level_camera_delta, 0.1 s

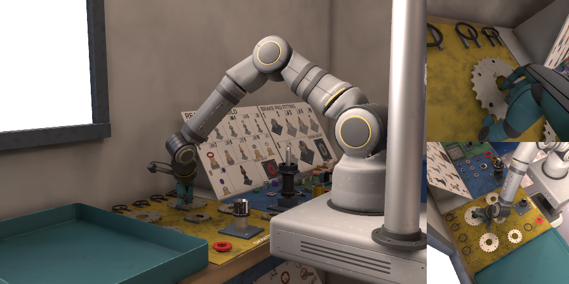R -90 339 1153, -12 99 2, 26 2 97, 31, tips 13 9 91, 13 69 91, 5 37 62. Camera 1147, 0 13 99, 100 1 0

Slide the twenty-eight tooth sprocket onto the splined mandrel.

R500501500500500500499t500501500i500499500m500500500
